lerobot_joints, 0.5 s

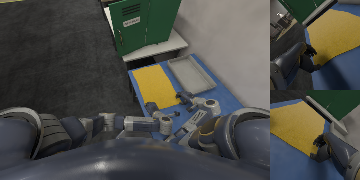R joints 50 -3 2 98 41 -83 -71, 359 -350 46, 7 7 -99, 94 33 9, 34, tips 15 24 123, 21 72 125, 4 74 125, -12 75 122, -27 77 109. L joints -42 24 -53 77 -23 -103 108, 285 -131 44, 11 -2 -99, -94 -33 -9, 40, tips 15 -19 125, 21 -74 125, 4 -74 125, -12 -75 122, -27 -77 109. Torso joints 673. Base. Head 0 62. Camera 96 -2 715, 47 0 -88, 0 -100 0
{"right_j1.pos": 49.9, "right_j2.pos": -3.0, "right_j3.pos": 1.9, "right_j4.pos": 97.9, "right_j5.pos": 41.0, "right_j6.pos": -83.1, "right_j7.pos": -71.1, "right_grip.pos": 36, "right_thumb_x.pos": 15.3, "right_thumb_y.pos": 23.9, "right_thumb_z.pos": 123.5, "right_index_x.pos": 21.1, "right_index_y.pos": 72.4, "right_index_z.pos": 124.8, "right_middle_x.pos": 4.3, "right_middle_y.pos": 73.7, "right_middle_z.pos": 124.8, "right_ring_x.pos": -12.2, "right_ring_y.pos": 75.2, "right_ring_z.pos": 121.5, "right_little_x.pos": -27.3, "right_little_y.pos": 77.1, "right_little_z.pos": 109.1, "left_j1.pos": -41.9, "left_j2.pos": 23.5, "left_j3.pos": -53.0, "left_j4.pos": 76.5, "left_j5.pos": -22.6, "left_j6.pos": -103.3, "left_j7.pos": 108.0, "left_grip.pos": 41, "left_thumb_x.pos": 15.3, "left_thumb_y.pos": -19.4, "left_thumb_z.pos": 124.7, "left_index_x.pos": 20.8, "left_index_y.pos": -74.1, "left_index_z.pos": 125.4, "left_middle_x.pos": 3.9, "left_middle_y.pos": -74.3, "left_middle_z.pos": 125.1, "left_ring_x.pos": -12.4, "left_ring_y.pos": -75.3, "left_ring_z.pos": 121.7, "left_little_x.pos": -27.5, "left_little_y.pos": -77.1, "left_little_z.pos": 109.0, "t1.pos": 673.4, "forward.pos": 0.0, "left.pos": 0.0, "turn_left.pos": 0.0, "pan.pos": 0.1, "tilt.pos": 62.0}

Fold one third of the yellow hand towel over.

{"right_j1.pos": 50.3, "right_j2.pos": -3.5, "right_j3.pos": 2.7, "right_j4.pos": 93.3, "right_j5.pos": 42.4, "right_j6.pos": -80.2, "right_j7.pos": -75.3, "right_grip.pos": 41, "right_thumb_x.pos": 15.2, "right_thumb_y.pos": 19.3, "right_thumb_z.pos": 124.3, "right_index_x.pos": 21.2, "right_index_y.pos": 74.8, "right_index_z.pos": 125.1, "right_middle_x.pos": 4.3, "right_middle_y.pos": 74.0, "right_middle_z.pos": 125.3, "right_ring_x.pos": -12.2, "right_ring_y.pos": 75.0, "right_ring_z.pos": 121.5, "right_little_x.pos": -27.3, "right_little_y.pos": 77.7, "right_little_z.pos": 109.2, "left_j1.pos": -43.9, "left_j2.pos": 23.5, "left_j3.pos": -52.8, "left_j4.pos": 71.3, "left_j5.pos": -22.4, "left_j6.pos": -100.2, "left_j7.pos": 111.0, "left_grip.pos": 42, "left_thumb_x.pos": 15.4, "left_thumb_y.pos": -19.0, "left_thumb_z.pos": 124.8, "left_index_x.pos": 20.9, "left_index_y.pos": -73.7, "left_index_z.pos": 125.4, "left_middle_x.pos": 3.9, "left_middle_y.pos": -74.1, "left_middle_z.pos": 125.2, "left_ring_x.pos": -12.4, "left_ring_y.pos": -75.8, "left_ring_z.pos": 121.7, "left_little_x.pos": -27.4, "left_little_y.pos": -77.4, "left_little_z.pos": 109.0, "t1.pos": 673.5, "forward.pos": 0.0, "left.pos": 0.0, "turn_left.pos": 0.0, "pan.pos": 0.1, "tilt.pos": 61.9}
